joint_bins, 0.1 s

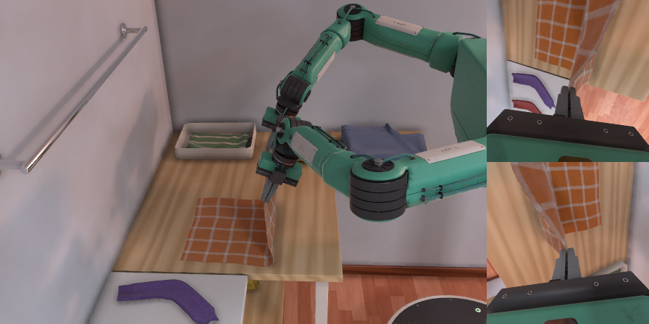R joints 102 35 -112 101 75 -65 -19, 666 -154 1001, 37 0 -93, 93 0 37, 2. L joints 93 32 -100 100 70 -73 -17, 662 113 1001, 38 0 -92, -92 0 -38, 2. Torso joints 677. Base. Camera 558 1268 1807, 12 -85 -51, -99 -10 -6

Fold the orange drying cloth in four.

129 129 127 133 127 128 132 0 128 130 128 133 127 127 131 0 128 134 127 128
